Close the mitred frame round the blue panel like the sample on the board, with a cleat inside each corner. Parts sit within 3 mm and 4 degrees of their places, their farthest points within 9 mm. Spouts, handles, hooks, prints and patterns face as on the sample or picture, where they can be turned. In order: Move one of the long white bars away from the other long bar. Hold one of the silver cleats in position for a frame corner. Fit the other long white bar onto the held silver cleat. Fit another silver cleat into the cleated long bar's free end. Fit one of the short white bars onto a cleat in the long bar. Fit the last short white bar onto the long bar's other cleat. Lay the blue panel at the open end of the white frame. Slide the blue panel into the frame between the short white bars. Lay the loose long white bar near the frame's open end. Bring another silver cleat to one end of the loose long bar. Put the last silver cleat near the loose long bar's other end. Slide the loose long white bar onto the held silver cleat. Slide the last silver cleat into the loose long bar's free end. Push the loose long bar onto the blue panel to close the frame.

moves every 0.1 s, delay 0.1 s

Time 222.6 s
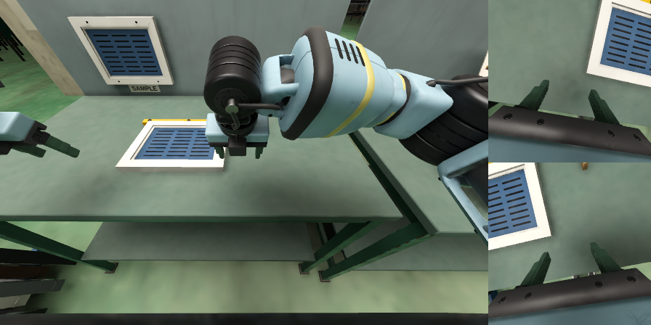C547 R498568324500594535600500500077e574528300 L386568326501594535600500498077e357535237 E500547

hold
hold
hold
hold
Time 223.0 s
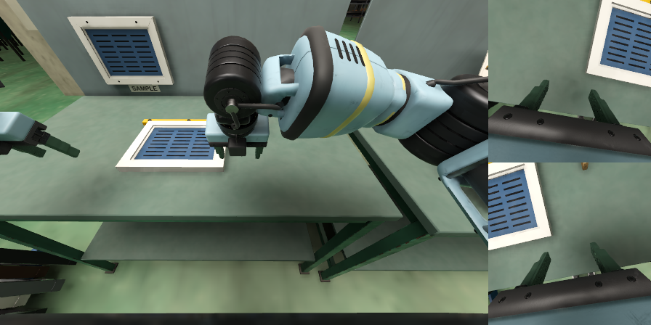C547 R498568324500594535600500500077e574528300 L386568326501594535600500498077e357535237 E500547

done
